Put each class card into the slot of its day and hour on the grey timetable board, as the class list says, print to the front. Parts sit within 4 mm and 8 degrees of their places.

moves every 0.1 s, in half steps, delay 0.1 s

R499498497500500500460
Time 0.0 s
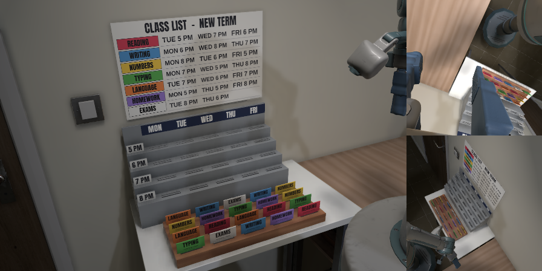C523 R617571430500600500414500450090e595444361

R486500503500496500460
R467502510500488500460
R446510518500478500460
R431516523500470500460
R429522524500464500500
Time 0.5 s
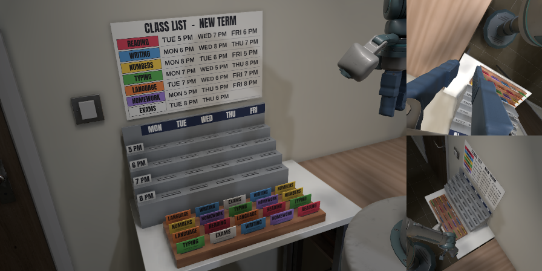C523 R610573433500600499419500441019e594445363

R434522521502462501500
R442522518502462501500
R446522514501462503500
R448522514499464502500
R450524515499464502500
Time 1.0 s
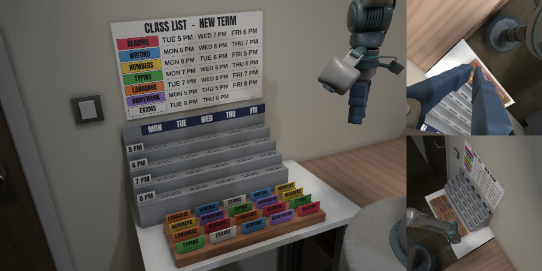C523 R594579438500600499444500417007e589447370

R451524513500464500500
R453524512502462501500
R453524512502462501500
R455524513501464503500
R454526515499464502500
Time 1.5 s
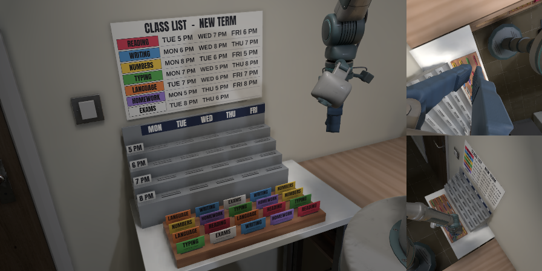C523 R582586442500600499474499404007e584451378

R454528515500464500500
R453530517500464500500
R453530517502464501500
R453534517502464501500
R453536519502464501500
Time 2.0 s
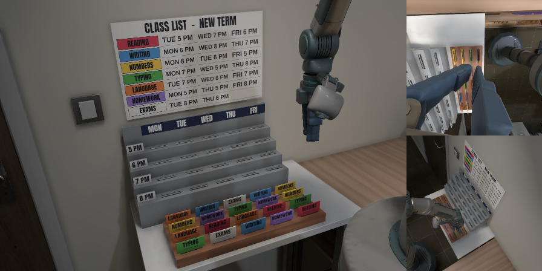C523 R571594447500600499506499400007e578456386

R449542522500466500500
R449546526500468500500
R459542524500474500500
R473530517501482503500
R487514510
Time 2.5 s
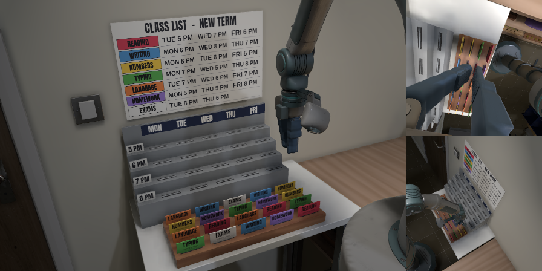C523 R559606454501600498533498405007e571465396

R495504502502498501500
hold
hold
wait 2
R500496496
R501494494
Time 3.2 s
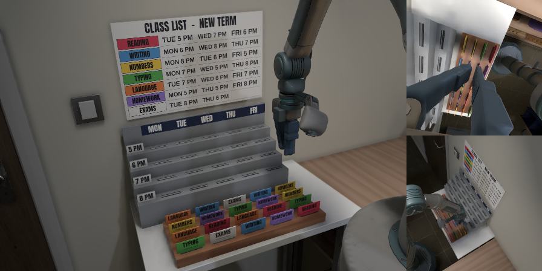C523 R558607455500600499535499406007e570467398

hold
hold
hold
R492514494
R482532492
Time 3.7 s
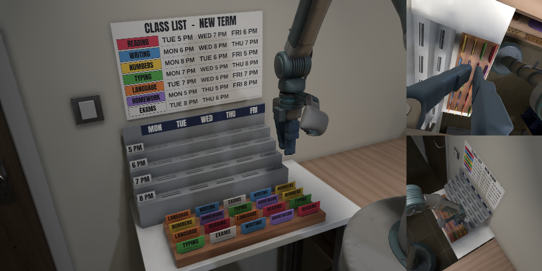C523 R558607455500600499535499406007e570467398

R468556488
R457570488
R454584485
R454586485500498500500
R463578486
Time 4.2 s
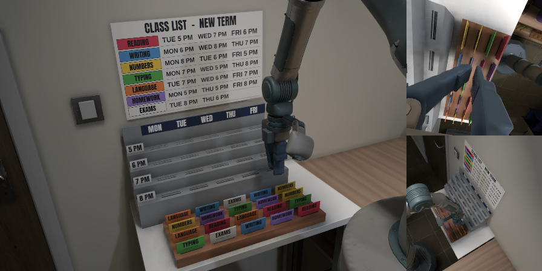C523 R549624452501600499535499406007e564476405

R472566488
R483546493500500500500
R489528495
R495512496
hold
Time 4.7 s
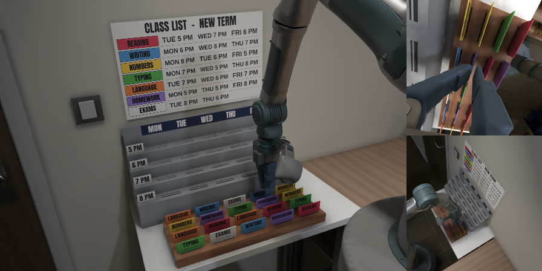C523 R543638450501600498535498406007e557487411

hold
hold
R502502501
R502512501502500501500
R502526501
R500534500
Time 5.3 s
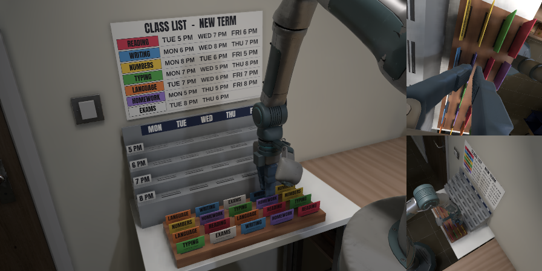C523 R544639450501600499535498406007e557489412

R499534502
R498528504
R500516500
hold
hold
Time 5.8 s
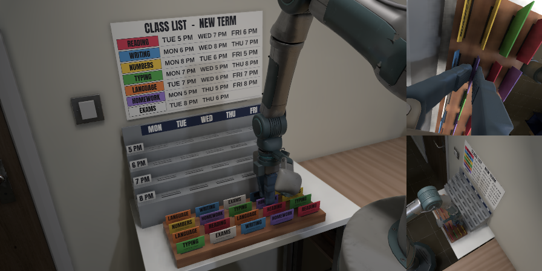C523 R544647451501600499535499406007e556495415

hold
R499498497500500500493
hold
hold
hold
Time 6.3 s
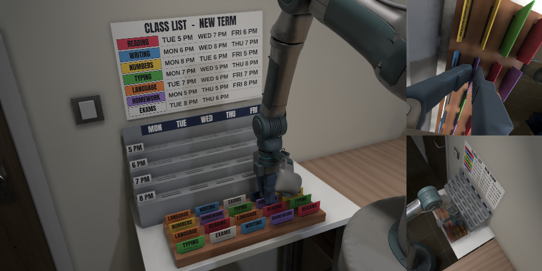C523 R544647451501600499535499406002e556495415

hold
hold
R501490498
R501472498
R500450500
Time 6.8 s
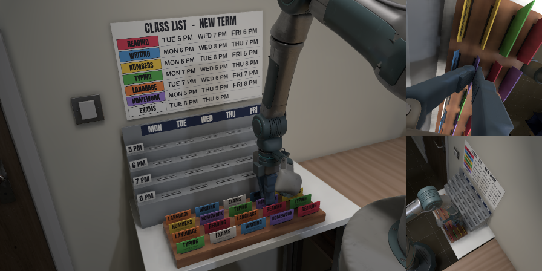C523 R544647451501600499535499406001e556495415

R501434507
R508430521
R520430550502500501500
R527436577504500500500
R534448598506500501500
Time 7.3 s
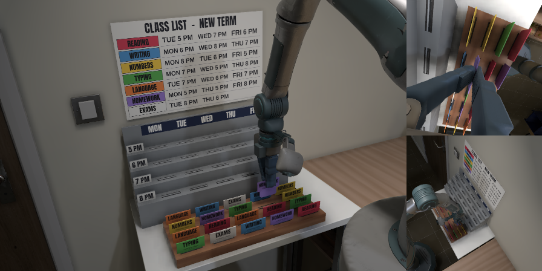C523 R545632456500600499535499406001e560485411

R537464601506500501500
R535480596506500502500
R528494580506500502500
R520504554
R512508532
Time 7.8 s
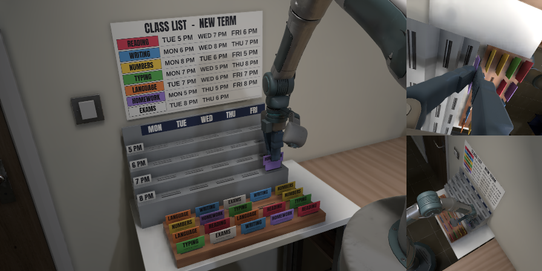C523 R554624481499600503535503407001e568489415

R504504511503500499500
hold
hold
hold
R498506499
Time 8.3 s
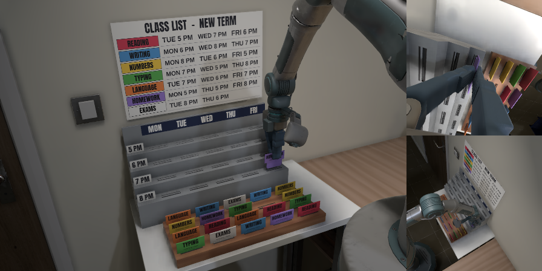C523 R555626485499600504535504407001e569492417

R498514499
R499518497
R499516497
R499520497
R498522499
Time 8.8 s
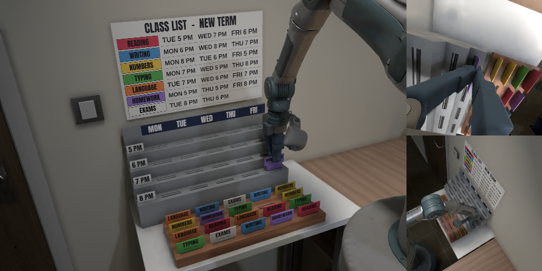C523 R555629485499600504535504407001e568495418

R499516497
R499504497
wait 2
R499498497500500500510
R500496496500500500503
hold
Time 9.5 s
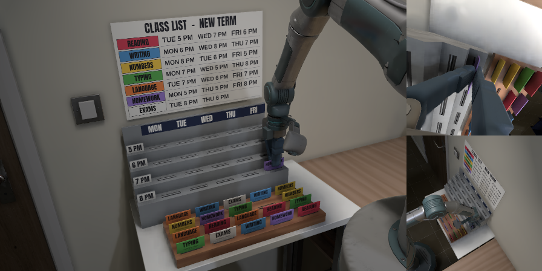C523 R555633486499600504535504406001e568498420

R501494494
hold
hold
R498476499
R497458497
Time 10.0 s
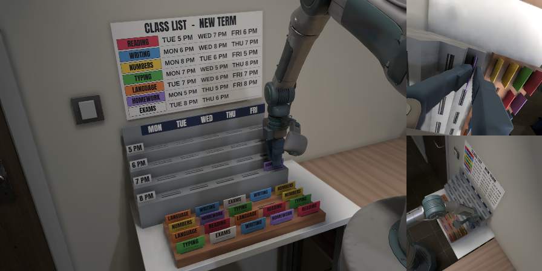C523 R555633485499600504535504406007e568497419

R490450487
R480460470
R461472448
R444484428498500499500
R433498414496500498500
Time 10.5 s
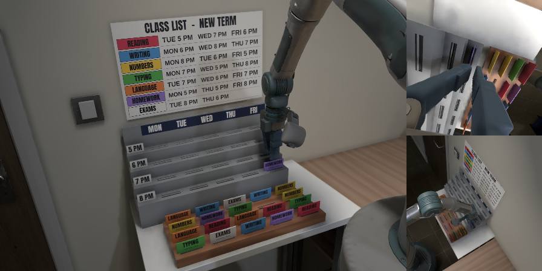C523 R551624480499600504535505406008e566488414

R430506411496500498500
R432516410496500498500
R434524410494500498500
R435532413
R436540417496500500500
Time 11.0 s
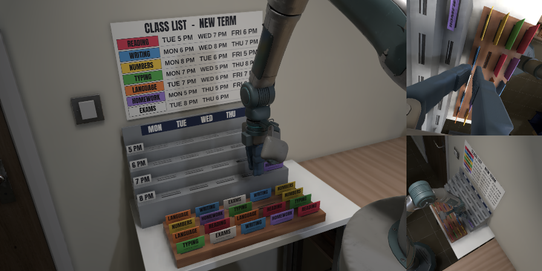C523 R534627458501600502535501406008e554483407

R448550429
R460558446497500501500
R478560471
R491554492
R499542502
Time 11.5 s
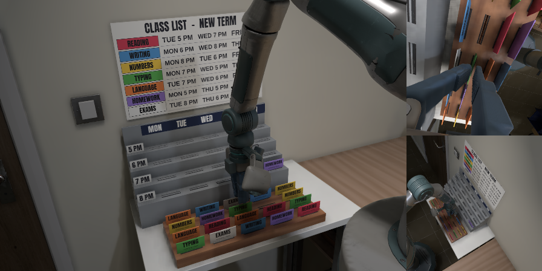C523 R522640443501600500535499406008e542490406

R501530503
R499514502
R500504500
hold
hold
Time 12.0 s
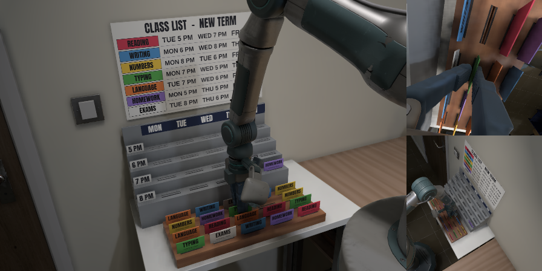C523 R522647443501600499535499406008e541496409

hold
hold
hold
R502496501
hold
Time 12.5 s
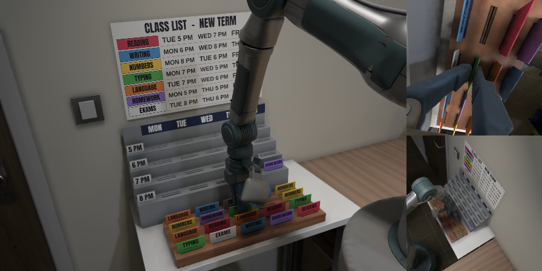C523 R522647443501600499535499406008e541496409

hold
hold
R501498498500500500492
hold
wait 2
R501498498
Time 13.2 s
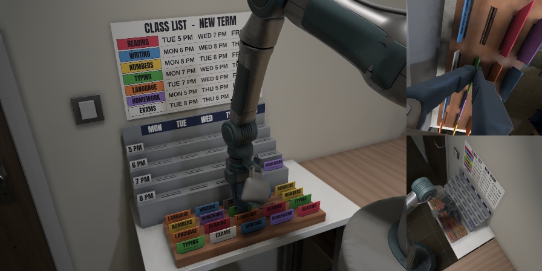C523 R522647444501600499535499406001e541496409

hold
R501486498
R501466498
R502444501
R505432509
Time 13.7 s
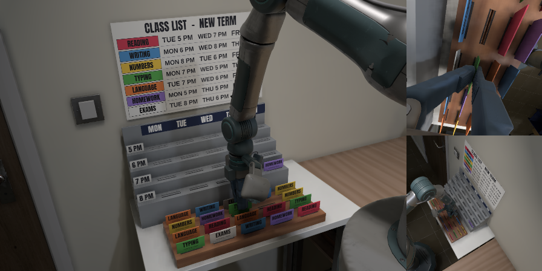C523 R522643444501600499535499406001e542494408

R511428531
R522432560502500501500
R532440586504500502500
R539452600506500502500
R539468600506500501500
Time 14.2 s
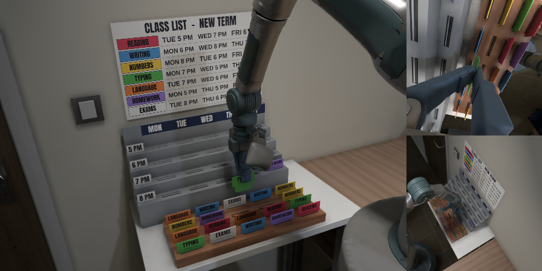C523 R527627457500600501535501406001e549484406

R536484594506500501500
R526498575
R518506549
R509508524504500500500
hold
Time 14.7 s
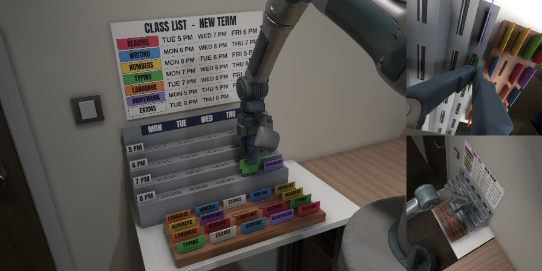C523 R534626477499600503535503406001e556490413

R501498498502500501500
R499496497
hold
R499502497
R499508497
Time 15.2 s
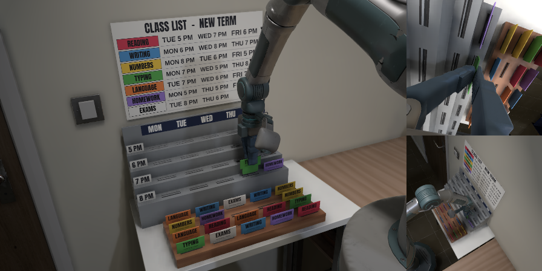C523 R534626478499600504535505407001e556491413

R499514497
R499516497
R501520498
R501522498
R500520500
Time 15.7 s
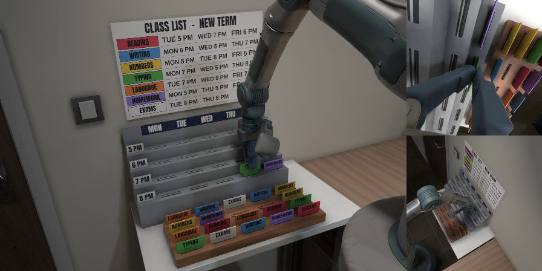C523 R534631478499600504535504406001e556494415

hold
hold
R499496497
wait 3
R497496497
hold
hold
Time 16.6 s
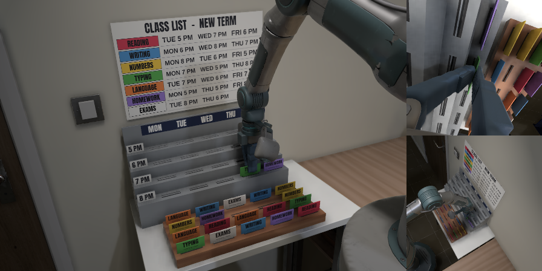C523 R534633478499600504535504406001e555496416

R499496497
hold
R499496497500500500510
R500496496500500500503
hold
R499496497
R498496506
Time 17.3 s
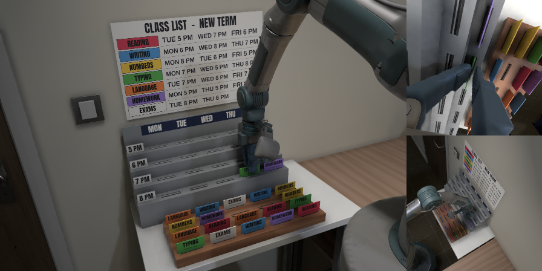C523 R534632476499600504535504406010e555495415

R501482498
R500464496
R491454490
R480458476
R457470459
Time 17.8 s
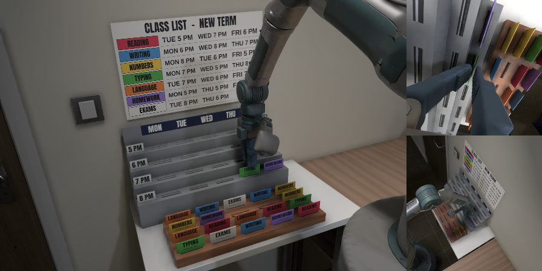C523 R533627477499600504535504406008e556491413

R438482442498500499500
R425498431496500498500
R421508426496500498500
R421518426496500498500
R422524429496500500500
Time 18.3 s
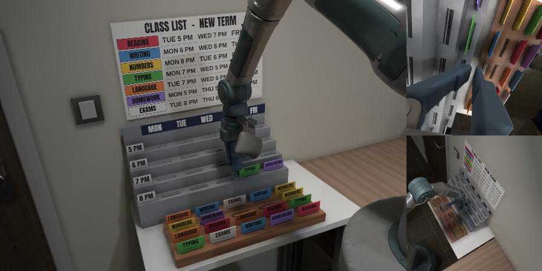C523 R518624463500600503535503406008e546486406

R425536431494498499500
R430544435
R444552447
R460558461497500501500
R480558480
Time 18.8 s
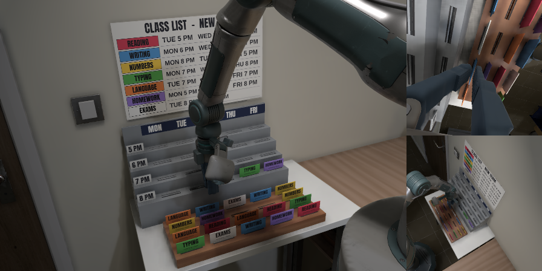C523 R500634447501600500536499407008e532492402

R493552495
R501540503
R501528503
R501512503
hold
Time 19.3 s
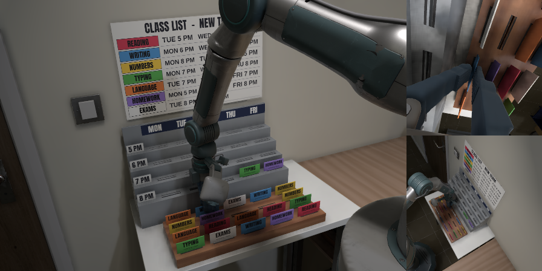C523 R497647445501600499536498407008e528502404

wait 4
R503498499
hold
hold
R502498501500500500492
hold
hold
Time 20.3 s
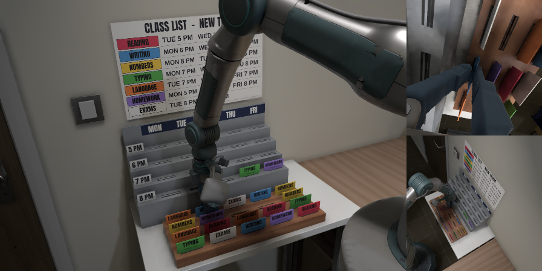C523 R497647445501600499536498407008e528502405

hold
hold
hold
R503488499
R503470499
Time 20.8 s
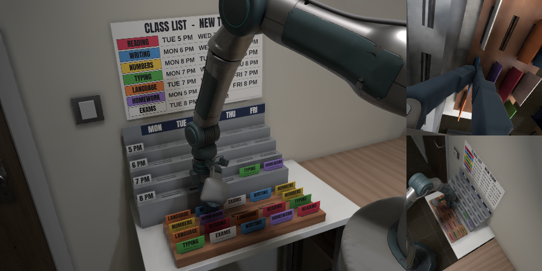C523 R497647445501600499536498407001e528503405

R503450499
R506436502
R517430516502500501500
R535428535504500502500
R550434555504500500500
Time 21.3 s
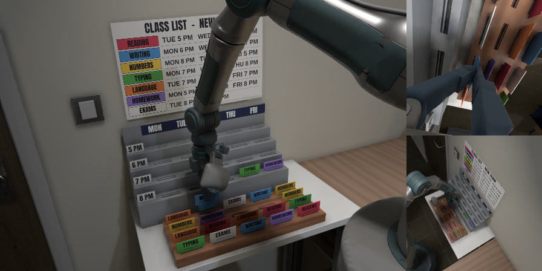C523 R498635447500600499536499407001e531493402

R557446569506500501500
R555464574
R545482572506502502500
R529498558
R516508539
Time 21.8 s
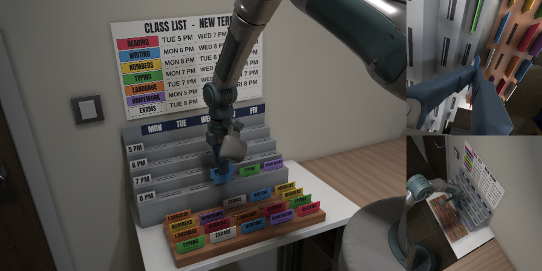C523 R510624463499600503535503406001e542489406

R504508521
hold
hold
hold
hold
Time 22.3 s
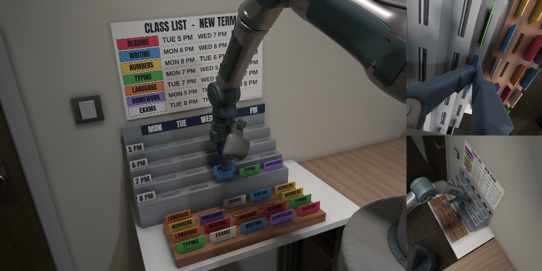C523 R512626469499600504535504406001e544492408

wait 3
R501506498
R501514498
R501518498
R500516500
R501520498
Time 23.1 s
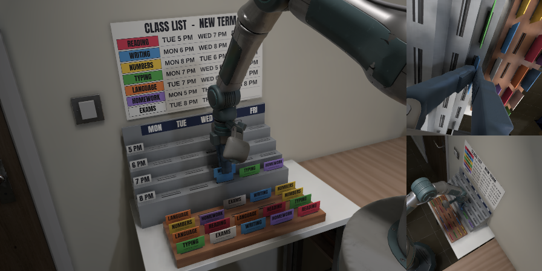C523 R512629470499600504535504406001e543494409

R501522498
R501516498
hold
hold
hold
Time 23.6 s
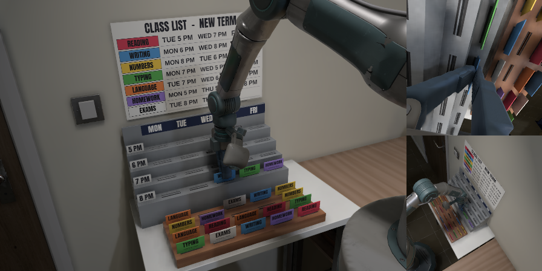C523 R512633470499600504535504406001e542497411

R501496498500498500510
R502496496500498500503
hold
R499496502
R500490500500500500500
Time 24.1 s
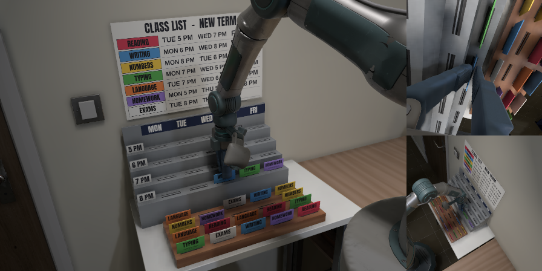C523 R512632469499600504535504407007e543496410

R501470498
R503458493
R509462480
R516484459498500499500
R523514438494500498500
